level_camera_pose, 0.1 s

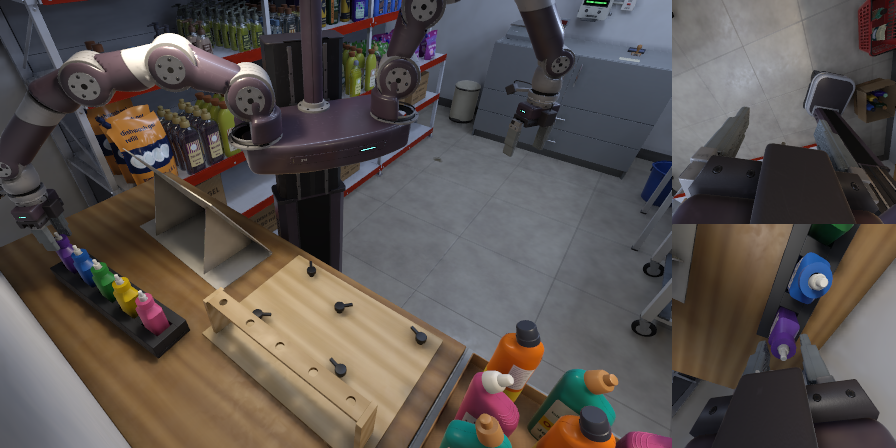R -701 623 693, 1 100 0, 1 0 -100, 45. L 514 466 900, 0 100 0, -93 0 -36, 94. Base. Camera 762, 0 64 77, 100 -1 0
R325656423501600500501500400045 L628617475500600500407500464094 B500500500

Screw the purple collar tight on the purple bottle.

R325656423500600500501500400005
